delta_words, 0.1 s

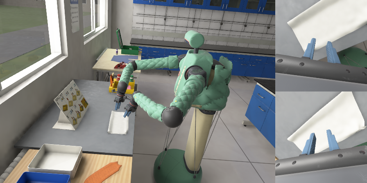R -115 855 1490, -17 98 -7, 39 14 91, 30. L -29 859 1385, -37 92 10, 62 16 77, 30. Base. Camera 978, 3 42 91, 100 -8 0

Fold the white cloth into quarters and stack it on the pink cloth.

R left 28 down 1 near 28 tipaway 5 ccw 16 tipright 4 L left 8 up 1 away 31 tipaway 4 ccw 18 tipright 4
